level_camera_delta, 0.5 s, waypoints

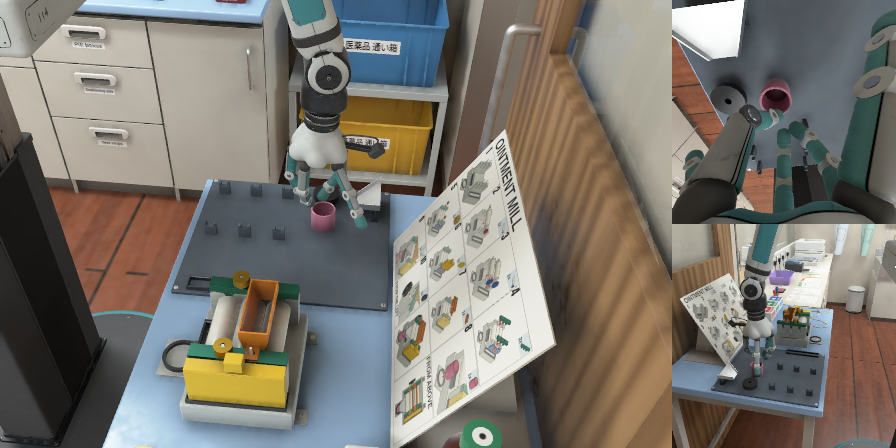R -14 699 870, -6 100 -3, -90 -7 -43, 13, tips 0 -15 147, 112 -37 129, 8 11 146, -9 11 146, -112 -37 129. Base. Camera 776, 2 66 75, 100 -4 0

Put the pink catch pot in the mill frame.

R499516499500500500501t500500500i501500500m500501500r500501500l500500500 B500500500
